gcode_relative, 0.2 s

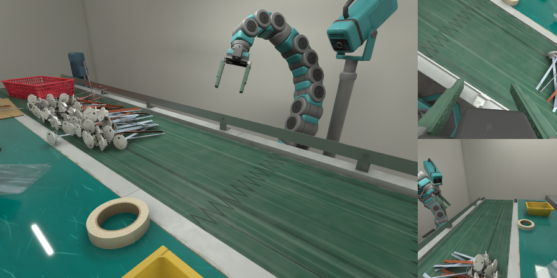R 311 -156 261, 59 15 -80, 44 -88 16, 80. Camera 1013 332 416, -71 -59 -39, -64 77 1

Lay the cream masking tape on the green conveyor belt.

G91 G1 X35.8 Y20.3 Z22.3 A-0.2 B-5.6 C4.2 S80.0
